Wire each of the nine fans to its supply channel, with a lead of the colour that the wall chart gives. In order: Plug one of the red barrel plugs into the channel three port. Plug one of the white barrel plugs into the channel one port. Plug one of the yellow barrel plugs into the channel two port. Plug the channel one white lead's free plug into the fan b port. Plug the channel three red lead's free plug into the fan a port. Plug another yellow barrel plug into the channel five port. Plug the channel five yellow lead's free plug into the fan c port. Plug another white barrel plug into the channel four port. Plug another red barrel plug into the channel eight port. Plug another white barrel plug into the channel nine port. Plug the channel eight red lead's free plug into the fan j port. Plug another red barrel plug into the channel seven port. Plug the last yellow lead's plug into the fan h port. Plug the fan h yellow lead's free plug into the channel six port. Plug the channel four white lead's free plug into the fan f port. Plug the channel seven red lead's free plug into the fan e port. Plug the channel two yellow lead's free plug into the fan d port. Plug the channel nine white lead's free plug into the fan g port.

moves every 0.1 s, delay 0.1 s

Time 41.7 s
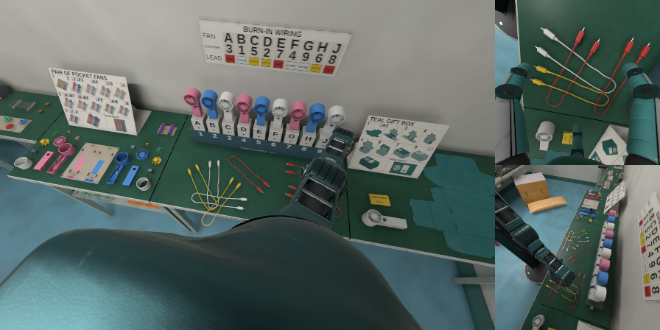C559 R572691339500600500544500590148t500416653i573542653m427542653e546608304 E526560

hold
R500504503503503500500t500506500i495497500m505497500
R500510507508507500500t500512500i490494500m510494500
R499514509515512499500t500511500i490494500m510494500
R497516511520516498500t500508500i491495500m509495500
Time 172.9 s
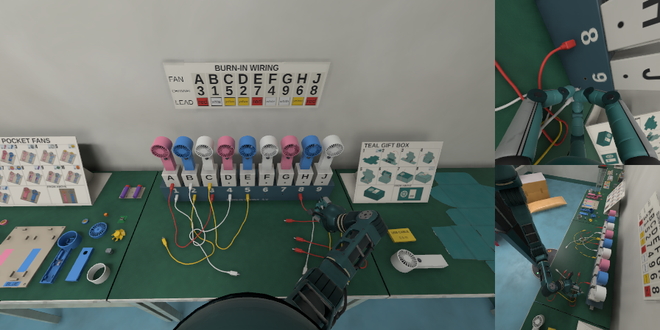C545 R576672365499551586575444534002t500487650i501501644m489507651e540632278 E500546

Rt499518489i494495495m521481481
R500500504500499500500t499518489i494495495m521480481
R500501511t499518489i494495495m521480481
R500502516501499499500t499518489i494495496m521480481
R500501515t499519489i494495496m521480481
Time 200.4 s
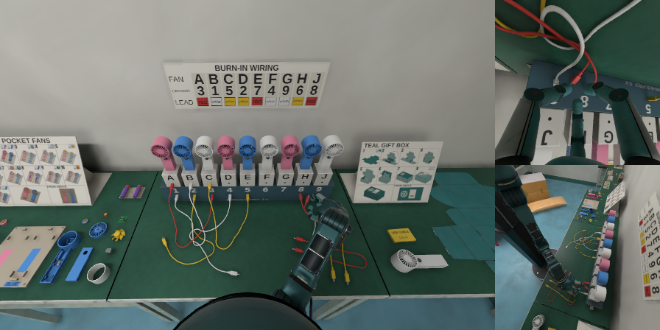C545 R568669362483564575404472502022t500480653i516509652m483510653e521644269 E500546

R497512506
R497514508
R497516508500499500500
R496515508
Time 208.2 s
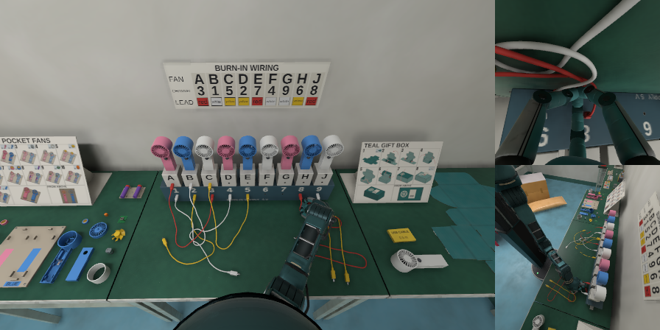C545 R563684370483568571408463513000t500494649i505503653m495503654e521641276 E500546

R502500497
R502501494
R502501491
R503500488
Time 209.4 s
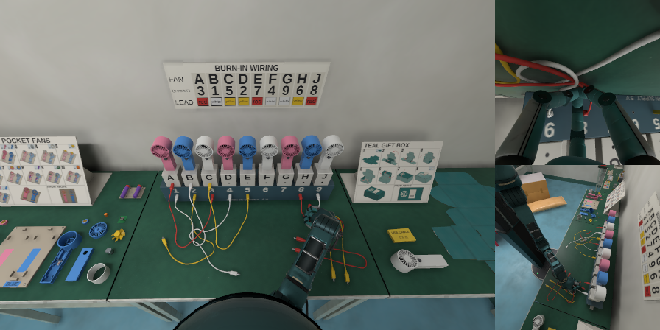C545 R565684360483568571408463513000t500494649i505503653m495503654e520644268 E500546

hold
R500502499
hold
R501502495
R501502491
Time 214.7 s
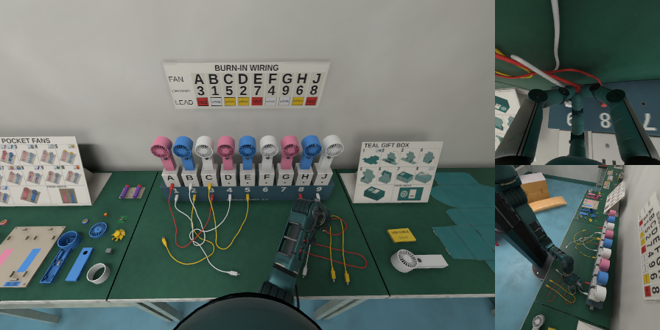C545 R568677362518570570425464555001t500488650i512507650m499500644e516643273 E500546

hold
hold
R502492496502498500500
R505483491503495500500
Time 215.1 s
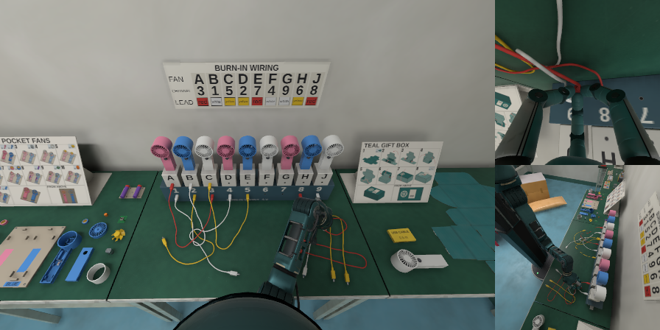C545 R568675362518570570425464555001t500487651i512507651m499500644e516643273 E500546

R511473488505490499500
R515467491508486499500
R517465500509484499500
R516466510508485499500
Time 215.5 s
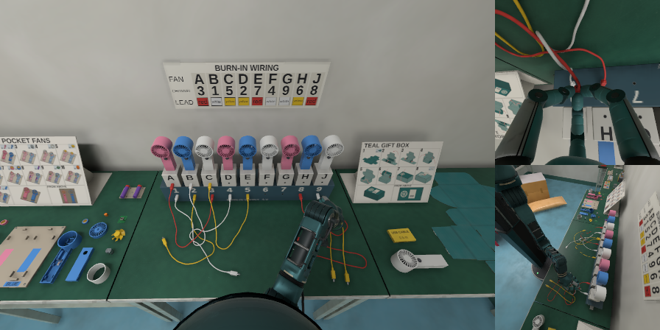C545 R571665358508564576418461542001t500487651i512507651m499500644e518644270 E500546

R512473515506488499500
R507482515504492499500
R502491509502496500500
R500497503
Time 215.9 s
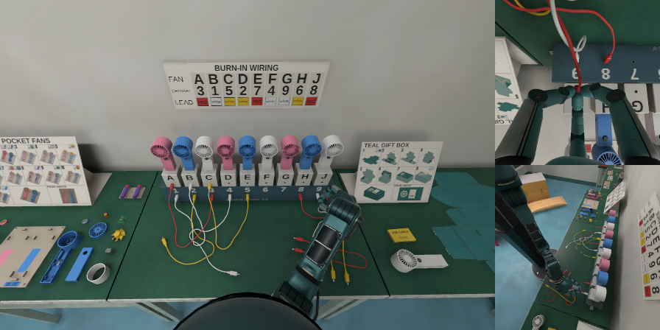C545 R576653363495557582412459523001t500487651i512507651m499500644e525641273 E500546

hold
hold
R500501508501500500500
R500501515
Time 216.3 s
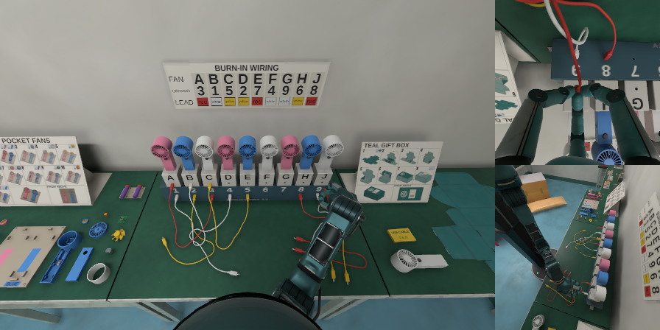C545 R576653364494556583412459521001t500487651i512507651m499500644e526640274 E500546

R500500517501501499500
R500500514
R500500511501500500500
R500500508
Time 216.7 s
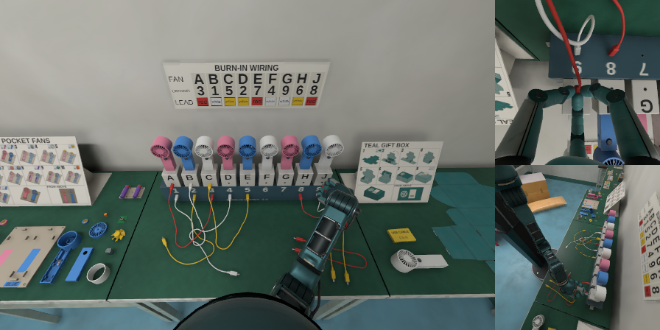C545 R576653370495555583411459521001t500487651i512507651m499500644e527639277 E500546

R500501504
R500502503t500521488i474485481m512493491
R500504503t500523485i471483477m515491487
R500504503t500526483i469482473m518490484
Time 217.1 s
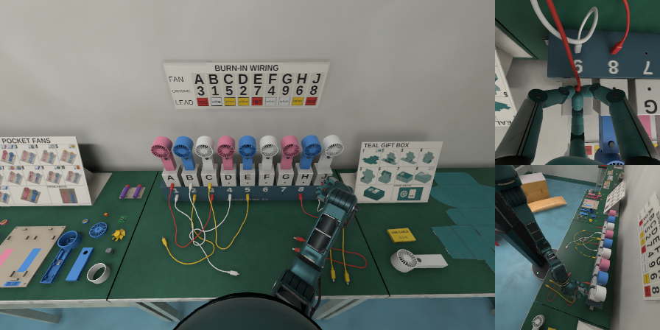C545 R576653373494554584411458521001t500487651i512507651m500500644e527638279 E500546

R500503505t500527482i467481472m519489483
R499501508
hold
hold
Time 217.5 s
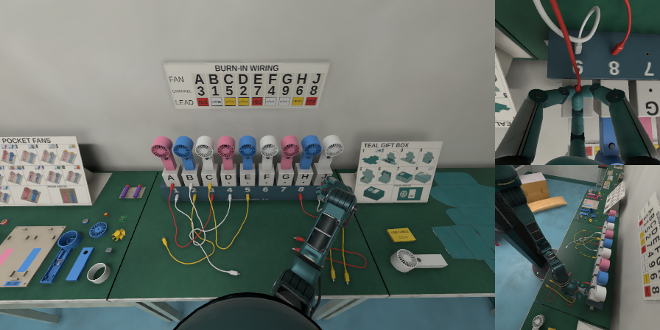C545 R576654374494555584411459521000t500488651i511507650m500500644e527638280 E500546

hold
R500501498
R500501491
R500502485t500525484i470482475m516490486
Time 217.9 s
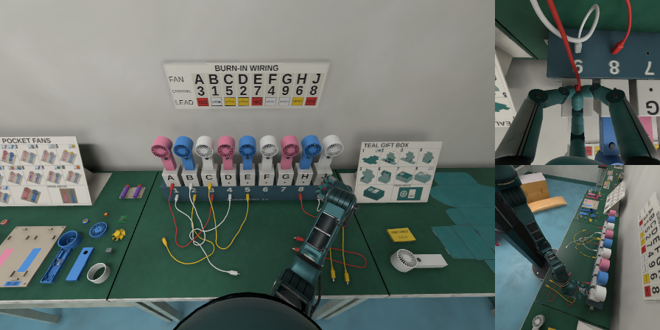C545 R576653373494554584411459521000t500488651i511507651m500500644e527638279 E500546

R500500482t500521487i475485481m511493491
R500499488t500519489i477486483m510494493
R500500495
hold
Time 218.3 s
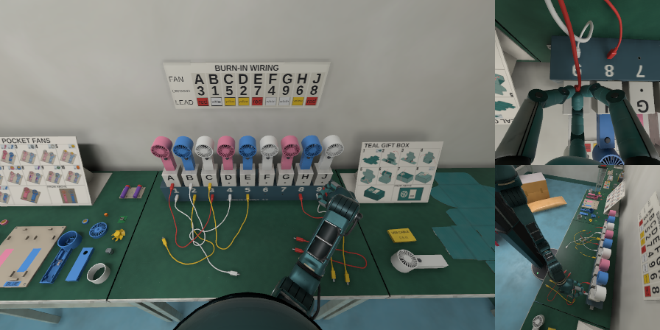C545 R576654367494554584411458521001t500487651i511507651m500500644e526640275 E500546

hold
R500498506498500500500
R500495510496500500500
R499496511
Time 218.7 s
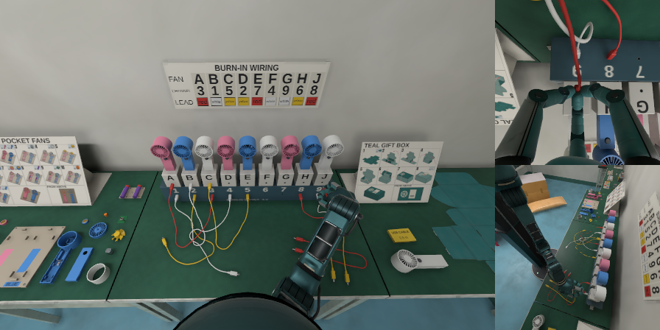C545 R576654368494555583412459521001t500487651i511507651m500500644e526639275 E500546

R499499509498500500500
R500500508
R500500507
R500501505
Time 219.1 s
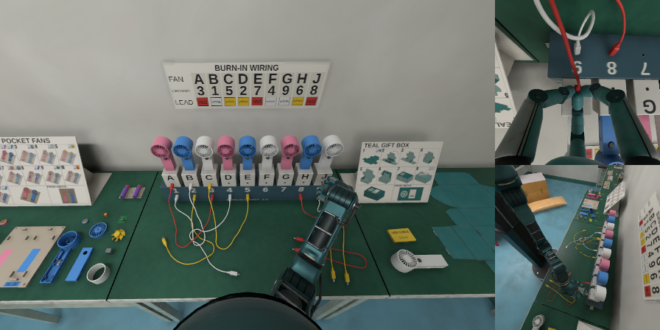C545 R576653372494558581411459523001t500487651i511507651m500500644e528637280 E500546

R500503504t500521487i475485481m511493491
R500504504t500524485i472483478m514491488
R499505504t500527483i469481474m517490485
R499503506t500528481i468480472m518489483
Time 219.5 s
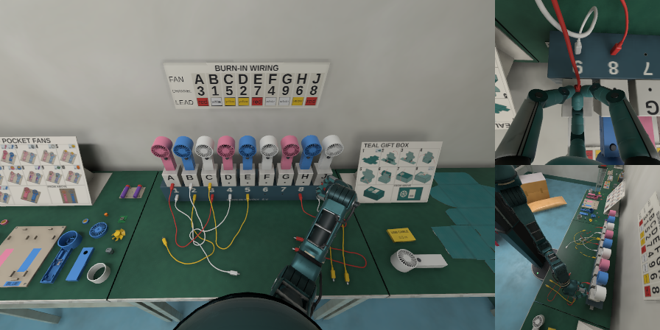C545 R576653373494558581411459523001t500487651i511507651m500500644e528637281 E500546

R499501508i468480472
R500500508i468480472m518489484
hold
hold
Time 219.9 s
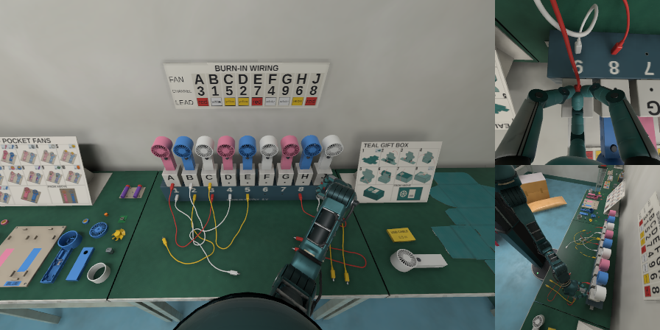C545 R576653374494558581411460523001t500488651i511506650m500500644e528636282 E500546

R499502506
hold
R500501506
R500500506
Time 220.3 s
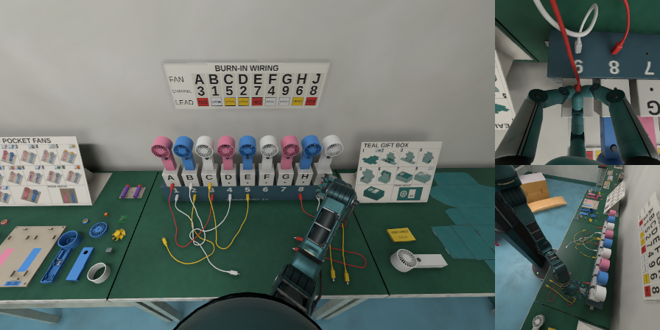C545 R576653374494558581411460523001t500488651i511506650m500500644e528636282 E500546

R500500506i468480472m517490485
Ri468480472
Ri468480472
Ri468480472
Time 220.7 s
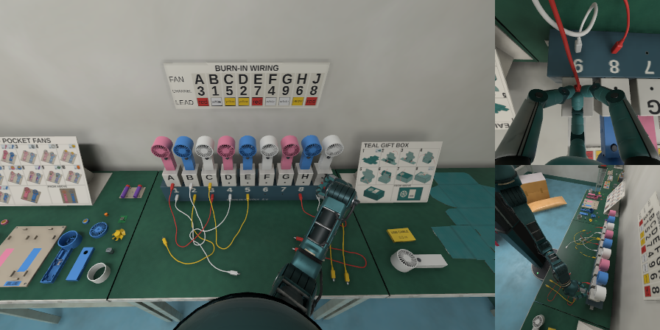C545 R577653374494559581411460523001t500488651i511506650m500500644e528636282 E500546

Ri468480472
R500502506503500500500i468480472
R499503505506501500500i468480472
R499504505508502501500i469480472
R499504505508502501500i469480472
Ri469480472
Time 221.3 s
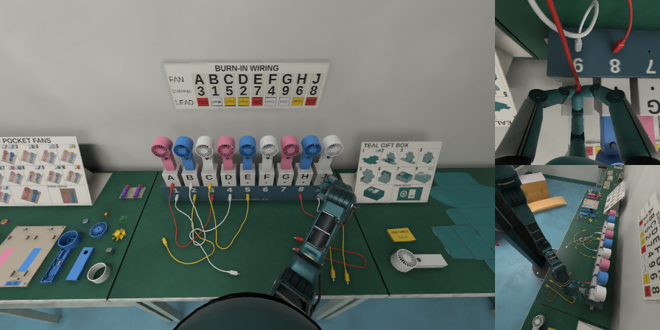C545 R576653374495553585412458521001t500488651i511506650m500500644e527638280 E500546

Ri469480473
Ri469480473
Ri469480473
Ri469480473m516490486
R499501508501501500500i469480473m516490486
R499501509501502499500i469480473m516490486
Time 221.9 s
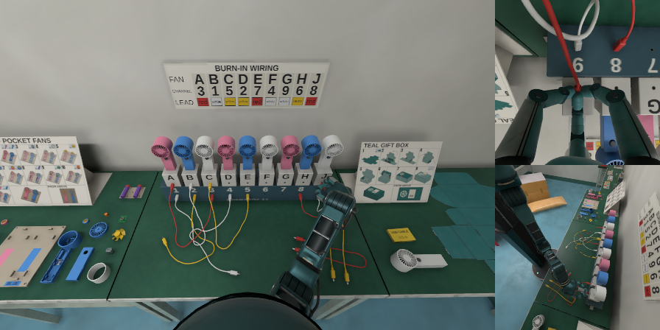C545 R576653374496550586412457521001t500488651i511506650m500500644e526639278 E500546

R498501509i469480473m516490486
R499501509501501500500i469480472m516490486
Ri469479472m516490486
Rt500528480i469479472m516490486
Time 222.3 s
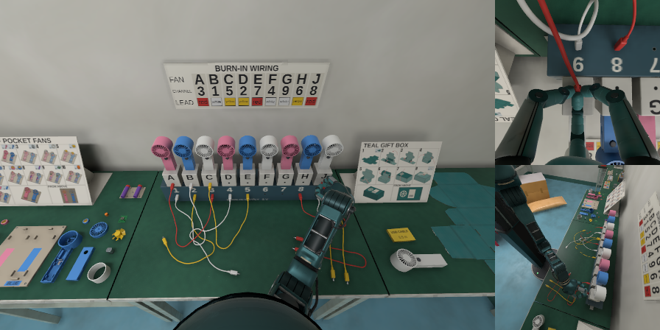C545 R576653375498550587413457523001t500488651i511506650m501500644e526639279 E500546

Ri469479472m516490486
R499502506i469479472m516490486
R499502508i469479472m516490486
Ri469479472m516490486
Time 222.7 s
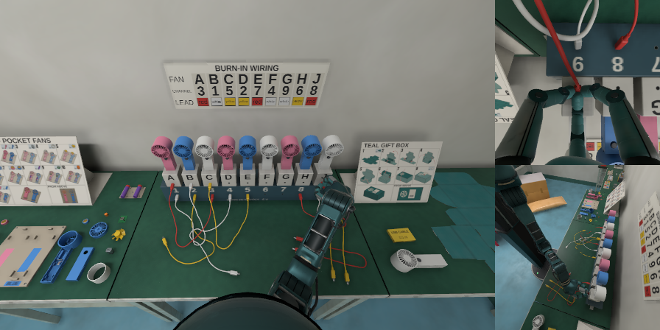C545 R576653375498549587413457523001t500488651i511506650m501500644e526639279 E500546

Ri469479473m516490487
R500502508i469479473m515490487
Ri469479473m515490487
Ri469479473m515490487
R500502510i469479473m515490487
R500502511i469479473m515490487
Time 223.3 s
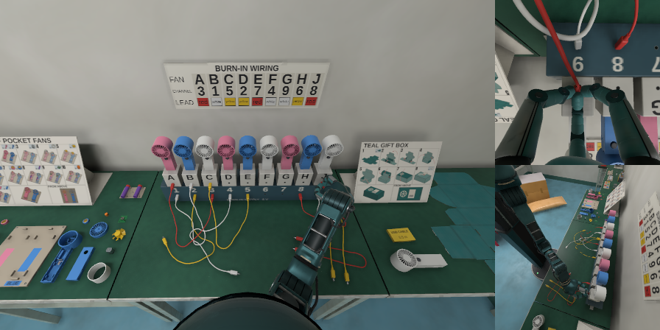C545 R576653376498550587413457523001t500488651i511506650m501500644e526638279 E500546

Rt500527482i468481472m518490483
R500502511
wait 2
R500502507
R500502503
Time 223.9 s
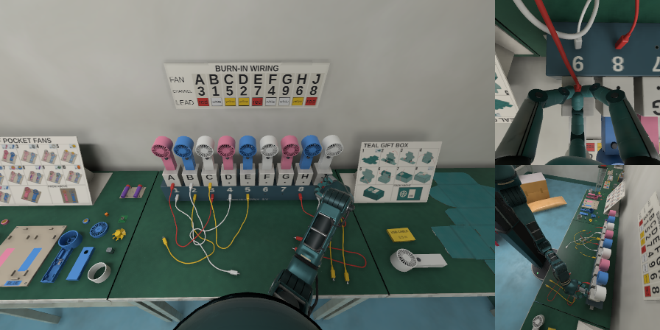C545 R576653376498550587413457523001t500488651i511506650m501499643e526638280 E500546

R500502500
R500501499
R500501499
R500501499
